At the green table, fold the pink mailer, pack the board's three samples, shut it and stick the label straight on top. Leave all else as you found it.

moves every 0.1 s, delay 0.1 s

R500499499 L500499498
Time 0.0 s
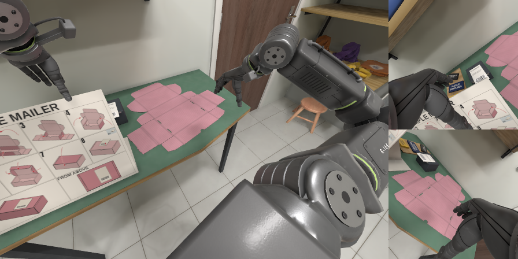C547 R532573352500600500435500576081t513490603i518589604m503590605r489590602l476588586e607560303 L423549329500600500566500425081t513510603i518411604m503410605r489410602l476412586e418502237 E459547

B500498500
B500494500
B499487501
R501500499 B499480502
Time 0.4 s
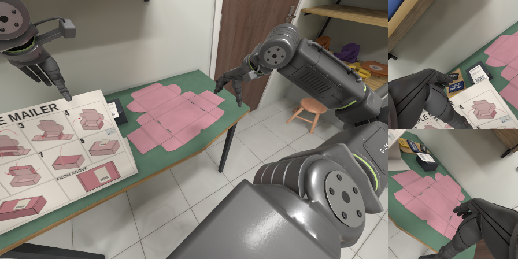C547 R532573353500600500435500576081t513490603i518589604m503590605r489590602l476588586e607560303 L424549329500600500566500425081t513510603i518411604m503410605r489410602l476412586e418502238 E459547

B499474502
B499468502
B499462503
B498456504
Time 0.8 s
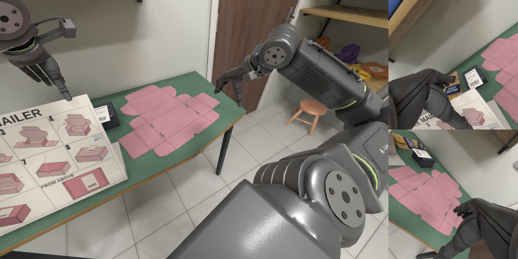C547 R532573353500600500435500576081t513490603i518589604m503590605r489590602l476588586e606560301 L424549329500600500566500425081t513510603i518411604m503410605r489410602l476412586e417502237 E459547

B498451504
B498446504
B498443504
B498439504
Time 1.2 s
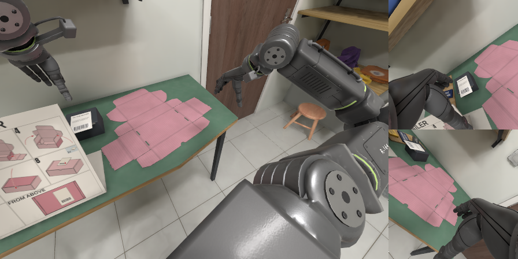C547 R532573353500600500435500576081t513490603i518589604m503590605r489590602l476588586e605560301 L424549329500600500566500425081t513510603i518411604m503410605r489410602l476412586e416502236 E459547

B498437505
B498434505
B497433505
B497432505
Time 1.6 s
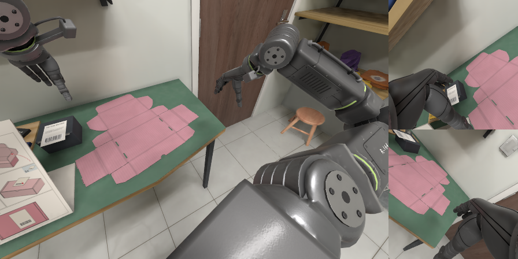C547 R532573353500600499435500576081t513490603i518589604m503590605r489590602l476588586e604560300 L423549329500600500566500425081t513510603i518411604m503410605r489410602l476412586e416502236 E459547

B498432505
B498432505
L499500499 B498433505
B498435505
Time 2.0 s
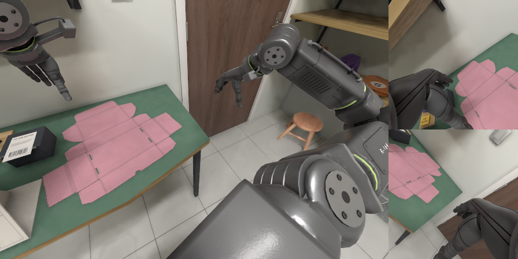C547 R532573352500600499435500576081t513490603i518589604m503590605r489590602l476588586e604560300 L423549329500600500566500425081t513510603i518411604m503410605r489410602l476412586e415502235 E459547

B498438505
B497441505
B497444504
B498448504
